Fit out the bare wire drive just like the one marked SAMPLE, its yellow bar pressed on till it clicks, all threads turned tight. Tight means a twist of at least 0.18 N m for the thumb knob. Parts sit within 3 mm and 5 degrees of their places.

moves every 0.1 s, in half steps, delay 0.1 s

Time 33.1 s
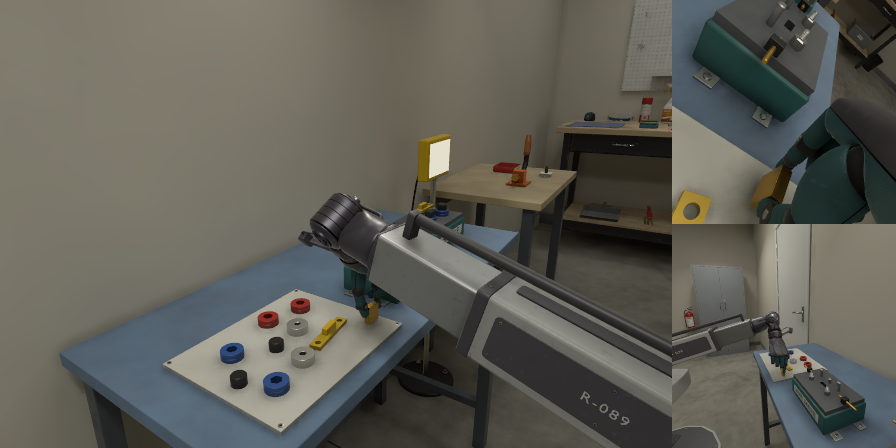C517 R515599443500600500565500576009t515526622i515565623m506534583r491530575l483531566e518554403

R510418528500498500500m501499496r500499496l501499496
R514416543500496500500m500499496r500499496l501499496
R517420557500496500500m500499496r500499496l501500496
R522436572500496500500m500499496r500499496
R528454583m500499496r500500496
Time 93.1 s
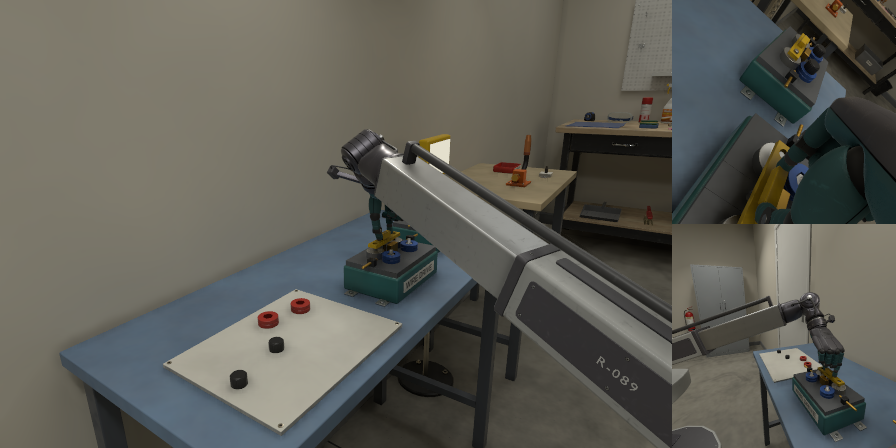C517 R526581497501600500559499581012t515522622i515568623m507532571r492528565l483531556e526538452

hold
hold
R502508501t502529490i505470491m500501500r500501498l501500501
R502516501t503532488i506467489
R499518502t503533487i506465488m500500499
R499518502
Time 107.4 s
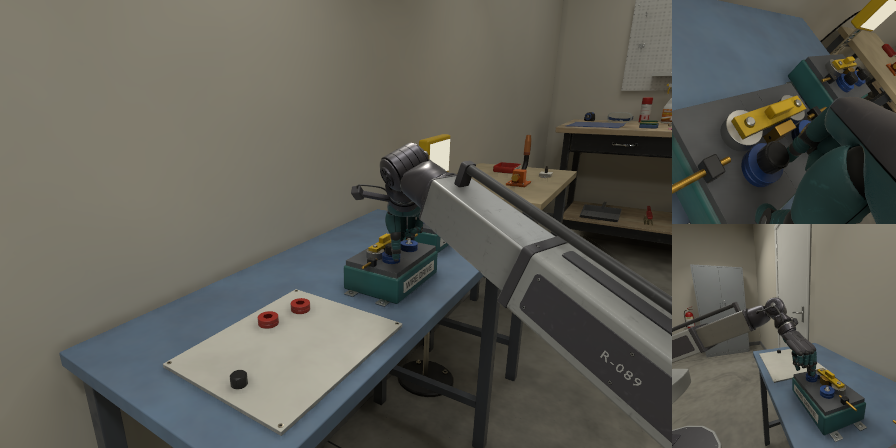C517 R531584475500600501515499599022t515522622i513584622m506534584r492531576l482532568e543542426

R449502487498464499500i502487500
R458502523500460500500i501495500m500502501r500500501
R482500549500462500500i500500501m500501501
R509500545499470502500i500502500
R527500529499478502500i500502500
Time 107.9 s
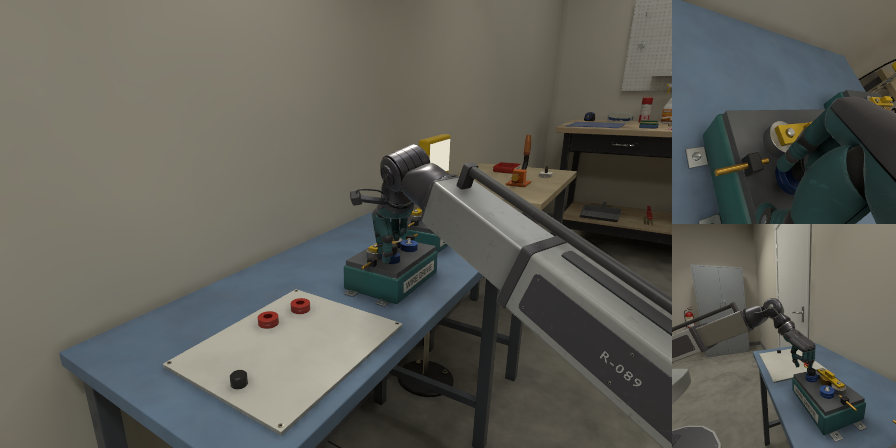C517 R523584474500600500486500599015t515523622i515570623m506536586r492531578l481532570e543542427

R535500515500486500500i500501500
R537500511
R540500502
R539500490i498494499
R530500469500494500500i498489499
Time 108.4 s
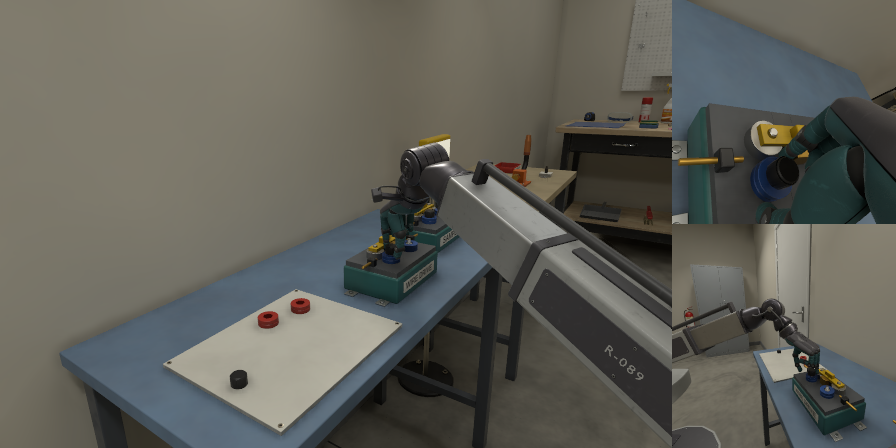C517 R530584479500600500474500597021t515523622i516582623m506536587r492531578l482532570e552542431

R517500455500484500500i500486499
R489500454500474500500i502483499
R461500469498466499500
R456500506498462499500i500499501
R465500537497464501500i500504501
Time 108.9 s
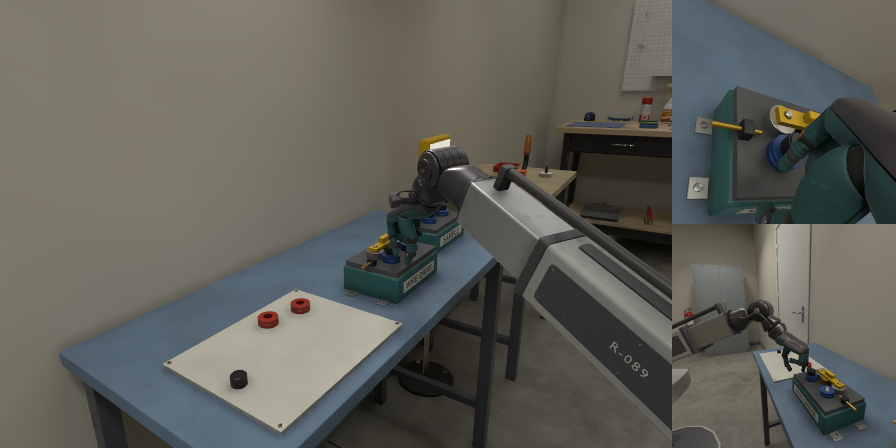C517 R531584470500600501459500591014t515523622i515568622m506536586r492531578l482532570e557543425

R490500546499470502500i500505501
R515502537499478502500
R527502529500488500500
R529500523
R534500517500500500500
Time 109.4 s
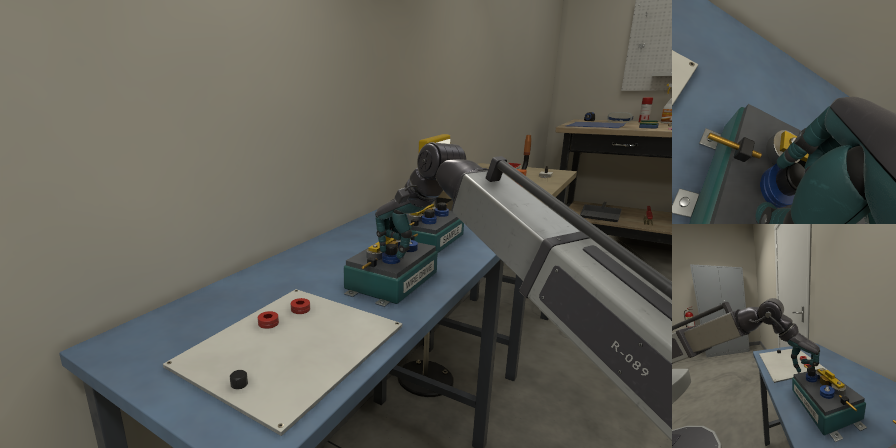C517 R528584478500600500438500578017t515523622i516574623m506536586r492531578l482532570e559542437

R540502504500500500500i498494499
R541502485500494500500i498489499
R536500465500486500500i500485499
R509500454500474500500i502481499
R478500454500466500500i502486499
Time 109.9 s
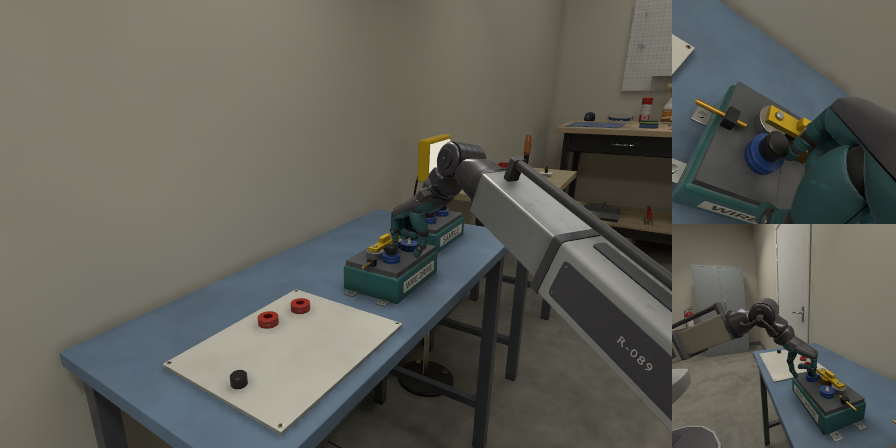C517 R538584477500600500434500575020t515523622i514579623m506536586r492531578l482532570e567542436

R455500488498470499500i500499500
R450500520498478499500i500505501
R470502535498488499500
R498500536
R515500532
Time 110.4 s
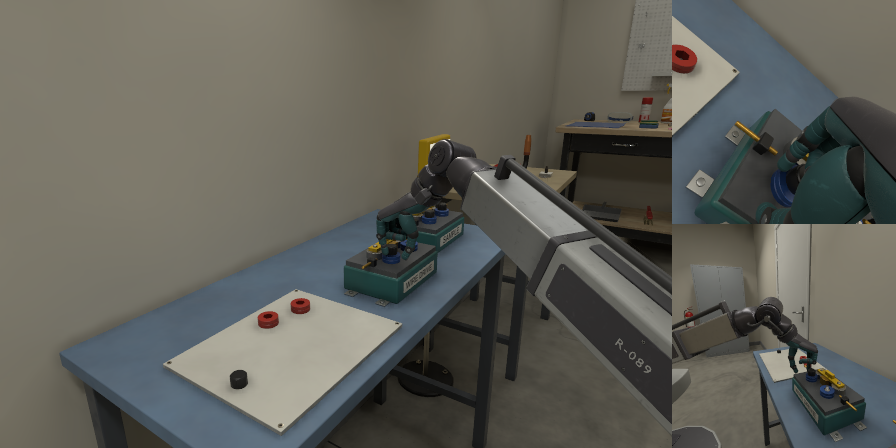C517 R529585475501600500419500558016t515523622i515571623m506536587r492531578l482532570e563542440

R520500530
R519500521i498499500
Ri498494500
R506500502i499491500
Ri500489500
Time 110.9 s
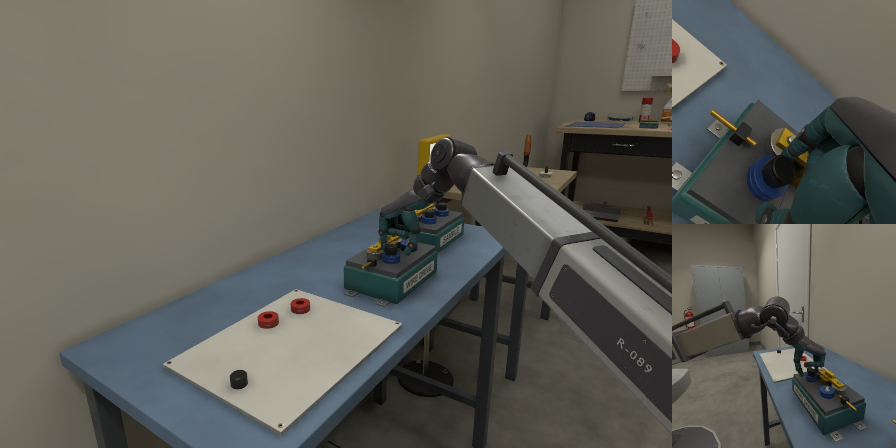C517 R531584481500600500419500558020t515523622i515580623m506536587r492531578l482532570e565542445

Ri500488499
Ri500488499
Ri501487499
Ri502486499
Ri502486499
